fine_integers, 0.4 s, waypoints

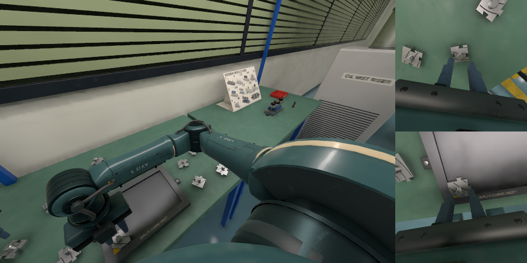R 330 31 66, -2 0 -100, 4 -100 0, 28. L 506 277 74, -1 0 -100, -50 87 0, 28. Base. Camera 96 -56 496, 62 -52 -59, -64 -77 0
32978,3105,6570,31380,627,-271,2836,50589,27676,7404,8078,-30277,2,2847,0,0,0

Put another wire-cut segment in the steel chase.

34522,-5442,8368,30895,5509,-233,2836,50566,27671,5865,8081,-30298,13,2847,-20,23,1
